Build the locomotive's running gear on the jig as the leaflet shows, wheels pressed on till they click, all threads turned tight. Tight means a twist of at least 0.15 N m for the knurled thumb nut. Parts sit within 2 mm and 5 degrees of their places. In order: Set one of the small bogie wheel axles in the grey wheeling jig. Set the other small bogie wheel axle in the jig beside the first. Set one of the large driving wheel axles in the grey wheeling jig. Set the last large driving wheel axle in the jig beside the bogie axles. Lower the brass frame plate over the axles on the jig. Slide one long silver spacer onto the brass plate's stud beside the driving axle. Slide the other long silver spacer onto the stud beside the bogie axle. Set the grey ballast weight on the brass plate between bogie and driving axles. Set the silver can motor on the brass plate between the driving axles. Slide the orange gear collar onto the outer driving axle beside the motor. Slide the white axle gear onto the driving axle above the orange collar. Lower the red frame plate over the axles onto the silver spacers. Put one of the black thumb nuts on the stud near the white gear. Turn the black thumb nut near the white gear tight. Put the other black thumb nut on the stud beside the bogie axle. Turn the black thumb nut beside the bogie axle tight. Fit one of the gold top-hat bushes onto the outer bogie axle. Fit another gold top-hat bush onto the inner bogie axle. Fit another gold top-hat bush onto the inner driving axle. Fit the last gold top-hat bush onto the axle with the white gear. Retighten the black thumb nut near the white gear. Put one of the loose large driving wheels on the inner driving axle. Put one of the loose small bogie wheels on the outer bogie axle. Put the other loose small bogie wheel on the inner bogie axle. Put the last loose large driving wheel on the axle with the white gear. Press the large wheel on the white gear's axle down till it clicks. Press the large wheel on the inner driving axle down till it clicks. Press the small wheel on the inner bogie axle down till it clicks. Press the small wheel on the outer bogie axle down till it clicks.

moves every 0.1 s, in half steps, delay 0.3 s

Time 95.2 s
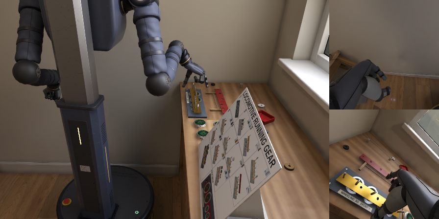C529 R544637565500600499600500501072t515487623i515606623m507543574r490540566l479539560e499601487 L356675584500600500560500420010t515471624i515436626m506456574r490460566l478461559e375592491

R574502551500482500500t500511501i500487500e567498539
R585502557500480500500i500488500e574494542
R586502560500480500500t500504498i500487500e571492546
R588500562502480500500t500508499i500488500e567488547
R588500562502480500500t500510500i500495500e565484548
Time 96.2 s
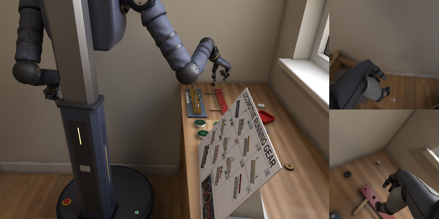C529 R582638591500600499595501531025t515516624i515570625m507543574r490540566l479539560e528598507 L356675584500600500560500420010t515471624i515436626m506456574r490460566l478461559e375592492

R586508562500480498500t500506499i501494499r501500500l501500500
R581518556502480499500t501518496i502486496m500500497r500500498l500500498
R572528550502480499500t499500500i499504500m500500501r499500500l499500500
R546534532500486498500l500500501
R518536512500490498500t499491502
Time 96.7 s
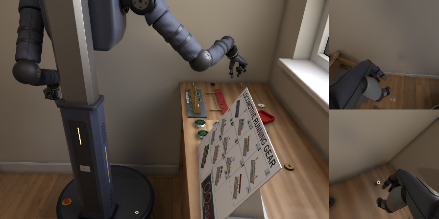C529 R605639608499600499588501548012t516526624i516563624m507543574r491540566l479539559e542590525 L356675584500600500560500420010t515471624i515436626m506456574r490460566l478461559e375592492

R501524502
R498508501i500501501
hold
hold
hold
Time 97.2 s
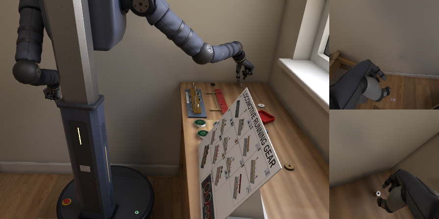C529 R614646614500600500582500557017t515525624i515569625m507543575r490540566l479539560e545586537 L356675584500600500560500420010t515471624i515436626m506456574r490460566l478461559e375592492

hold
R502508500
R504518501
R504530501
R502536500
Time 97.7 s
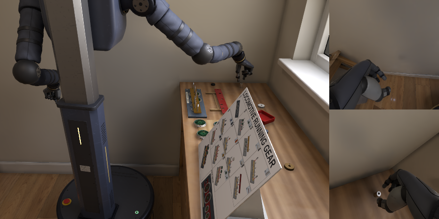C529 R614647614500600500582500557017t515524624i515570626m507543575r490540566l479539560e545587537 L356675584500600500560500420010t515471624i515436626m506456574r490460566l478461559e375592492

R502532500
R500522500
R498510500
hold
hold
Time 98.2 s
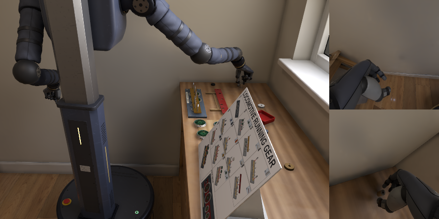C529 R615655614500600500582500557017t515524624i515570626m507543575r490540566l479539560e544587541 L356675584500600500560500420010t515471624i515436626m506456574r490460566l478461559e375592492

hold
Rt500505500i500494500
R502500499
Rt500505500i500493500
Rt500504500i500493500
Rt500504500i501493500
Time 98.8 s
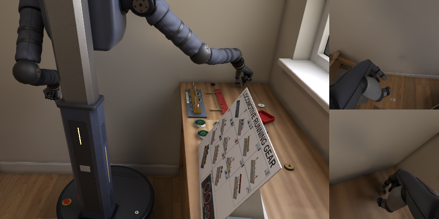C529 R615655614500600500582500557013t515527624i515567626m507543575r490540566l479539560e543588542 L356675584500600500560500420010t515471624i515436626m506456574r490460566l478461559e375592492

Rt500504500i501493499
Rt500501500i500497499
Rt501506498i501493497m500500498r500500499l500500499
Rt502512496i502488496m500500497r500500497l500500497
Rt502515495i502486495m500500497l501500497
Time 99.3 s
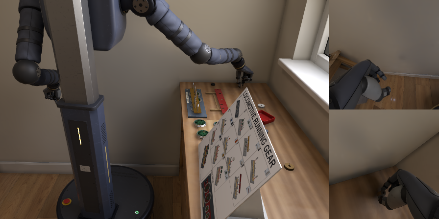C529 R615655614500600500582500557005t515531625i516558626m507543575r490540566l479539560e543588542 L356675584500600500560500420010t515471624i515436626m506456574r490460566l478461559e375592492

Rm500500497r500500497
Rm500500497r500500497l501501498
Rm500500497l501500498
Rm500500497r500500497l500500498
Rm500500497l500500498
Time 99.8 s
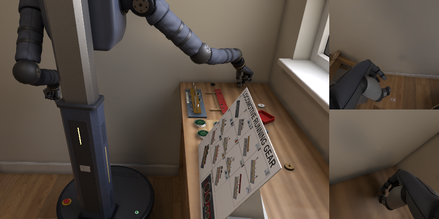C529 R615655614500600500582500557003t515533624i516557625m507544571r490540562l479539556e543588542 L356675584500600500560500420010t515471624i515436626m506456574r490460566l478461559e375592492

Rm500500497r500501497l500500498
hold
Rm500500497r500501498l500501498
hold
R500496500
R500488500m500501499r500501499l500501499
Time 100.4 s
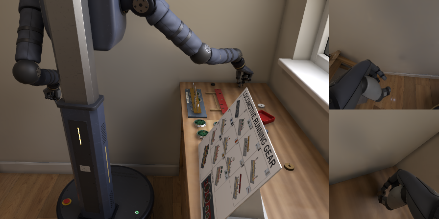C529 R615655614500600500582500557003t515533624i516557625m507544565r490541558l479540553e543588542 L356675584500600500560500420010t515471624i515436626m506456574r490460566l478461559e375592492

R500478500
R498470500
R492452498500502500500
R481430493500508500500
R460430488500512500500
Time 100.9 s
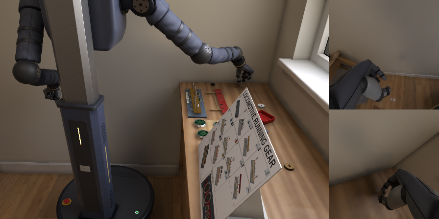C529 R615652614500600500582500557003t515533624i516557625m507545563r490542556l478541551e544587541 L356675584500600500560500420010t515471624i515436626m506456574r490460566l478461559e375592492

R428452483500512500500
R407474478500512500500
R401488474500512500500
R401498474500512500500
R399502476500514500500e460528462
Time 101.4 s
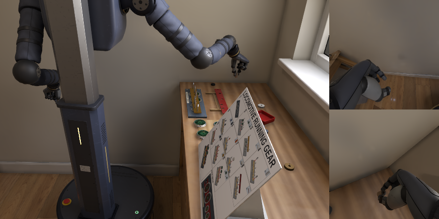C529 R603637611501600500587499550003t515533624i516557625m507545563r490542556l478541551e543589529 L356675584500600500560500420010t515471624i515436626m506456574r490460566l478461559e375592492

R399502476500514500500
R399502476498512500500
R399504476498512500500
R401502476500512500500
R403504475500512500500
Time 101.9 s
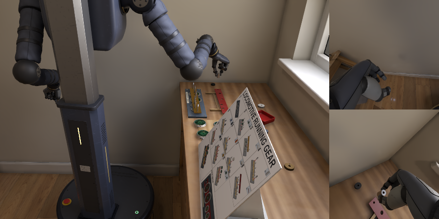C529 R577636604502600501592498539003t515533624i516557625m507545563r490542556l478541551e532597517 L356675584500600500560500420010t515471624i515436626m506456574r490460566l478461559e375592492

R407504476500512500500e454520485
R422504481500510502500
R447506487498508501500
R470508495
R488506499
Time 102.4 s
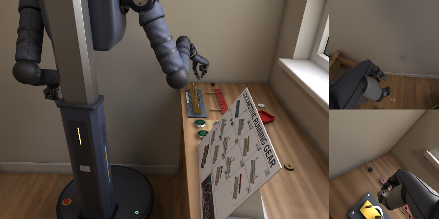C529 R551637597503600501596497528003t515533624i516557625m507545563r490542556l478541551e519604511 L356675584500600500560500420010t515471624i515436626m506456574r490460566l478461559e375592492

R498502500500500500500
hold
hold
R500504502
R498508501
R498512501
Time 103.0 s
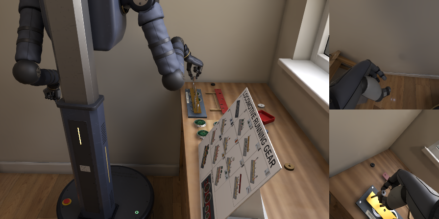C529 R545638596503600500597497525003t515533624i516557625m507545563r490542556l478541551e514606510 L356675584500600500560500420010t515471624i515436626m506456574r490460566l478461559e375592491

R498512500t503514496r499501500
hold
hold
hold
hold
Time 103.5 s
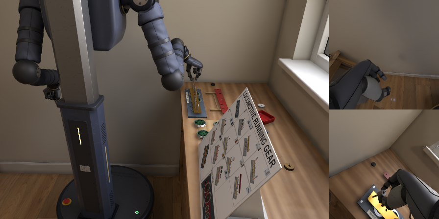C529 R545640596503600500597497525003t515533624i516557625m507545563r490542556l478541551e513606510 L356675584500600500560500420010t515471624i515436626m506456574r490460566l478461559e375592491

hold
R500502502
R500506502
R500510500
R500512498
R500512500
R500512500
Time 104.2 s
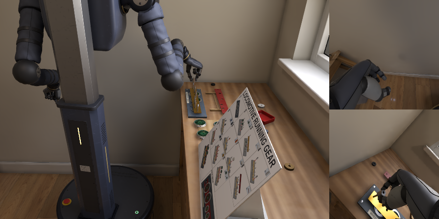C529 R545641596503600500597497525003t516533624i516557625m507545563r489543556l478541551e513606510 L356675584500600500560500420010t515471624i515436626m506456574r490460566l478461559e375592491

R500510500
R500510500
R498512500
R500500500
hold
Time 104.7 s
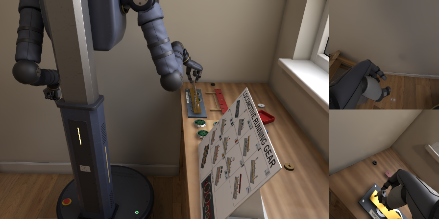C529 R545644596503600500597497525003t515533624i516557625m507545563r489543556l478541551e512606510 L356675584500600500560500420010t515471624i515436626m506456574r490460566l478461559e375592491

hold
hold
R498498500
hold
hold
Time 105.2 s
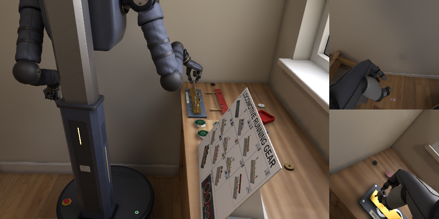C529 R545644596503600500597497525003t516533624i516557625m507545563r489543556l478541551e512606510 L356675584500600500560500420010t515471624i515436626m506456574r490460566l478461559e375592491

hold
hold
R498504500
R498510500
R500512500
R500512498
